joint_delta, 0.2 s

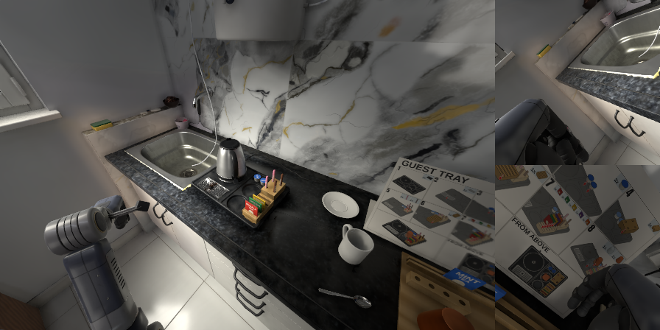R joints 82 47 -12 80 23 -89 -31, 278 -709 981, -9 -13 -99, 81 -58 0, 27, tips 15 26 124, 24 68 125, 6 68 125, -10 40 66, -21 40 59. L joints 17 19 13 124 -5 -91 -2, 442 394 1007, 21 13 -97, -83 -50 -25, 0, tips 21 -44 80, 17 -48 125, 6 -44 74, -10 -40 66, -22 -39 60. Torso joints 599. Base. Camera 119 1 1474, 80 2 -60, 3 -100 0

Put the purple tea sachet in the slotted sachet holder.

R527563512388510522438501t500500500i500500500m500501500r500500500l500500499 L500500500500499500500500t501500500i500500500m500500500r500500500l500500500 B500500500
